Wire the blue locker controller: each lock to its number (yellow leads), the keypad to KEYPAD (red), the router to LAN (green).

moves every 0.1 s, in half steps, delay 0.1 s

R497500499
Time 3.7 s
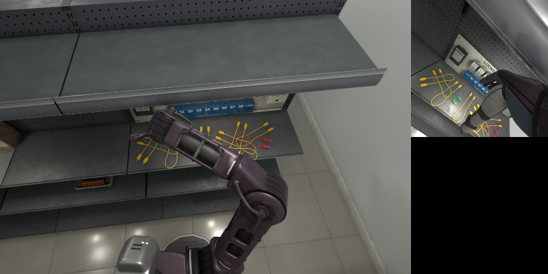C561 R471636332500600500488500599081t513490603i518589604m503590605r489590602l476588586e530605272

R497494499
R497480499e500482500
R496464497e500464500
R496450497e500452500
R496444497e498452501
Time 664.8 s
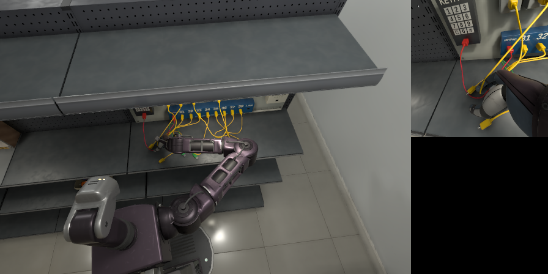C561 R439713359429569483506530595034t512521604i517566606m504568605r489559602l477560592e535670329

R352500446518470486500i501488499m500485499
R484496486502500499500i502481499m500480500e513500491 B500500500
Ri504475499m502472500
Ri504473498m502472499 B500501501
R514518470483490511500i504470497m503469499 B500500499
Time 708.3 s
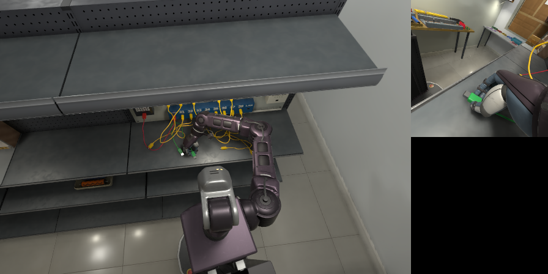C561 R483731358515596476410503457013t513526604i517552605m503552605r489547603l477548592e555677354

R504498491501500502500
R508492485503502505500
R508488480505502506500t500515495i500490497
R510486472511500508500t499511496i500492497m501495498r501498499
R513486468514500509500
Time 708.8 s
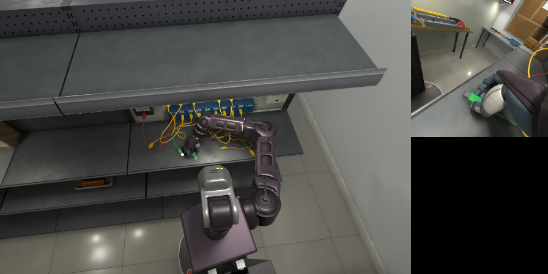C561 R485730356511597478409501458013t513526604i517552605m503552605r489547603l477548592e559677353

R514490470515500508500
R512494476515500508500t502513496i500493498
R508496480512500505500
R505496484509500504500e516488496
hold
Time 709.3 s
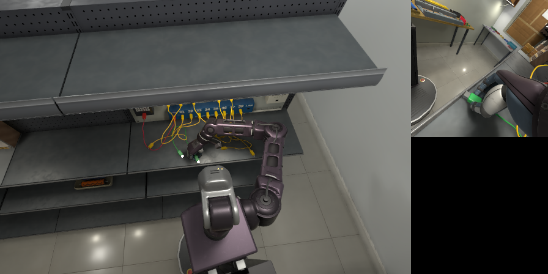C561 R488728350504600491409500458013t513526604i517552605m503552605r490546602l477548592e569674351

hold
hold
hold
hold
R501500497
hold
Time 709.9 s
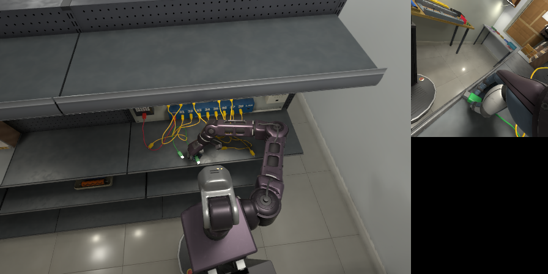C561 R488728350504600492409500458013t513526604i517552605m503552605r490546602l477548592e569673351

hold
hold
B499500500
B493501500
R498498496502500499500 B481504500
B466506500
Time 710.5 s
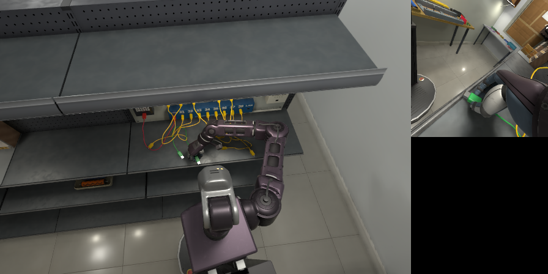C561 R488728350504600491409500458013t513526604i517552605m503552605r490546602l477548592e570673350

B453508500
B445510501
B441511501
B440510500
B442510500
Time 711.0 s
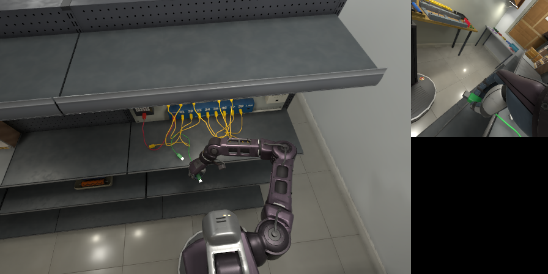C561 R491728323504600493409501458013t513526604i517552605m503552605r490546602l477548592e572673325

B447509500
R499500498 B458507500
B470505500
B485503500
hold
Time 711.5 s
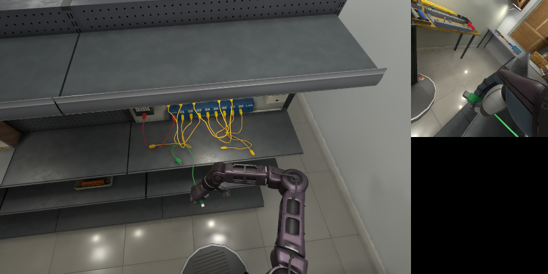C561 R494728298504600493409501457013t513526604i517552605m503552605r490546602l477548592e575673300

hold
hold
hold
hold
hold
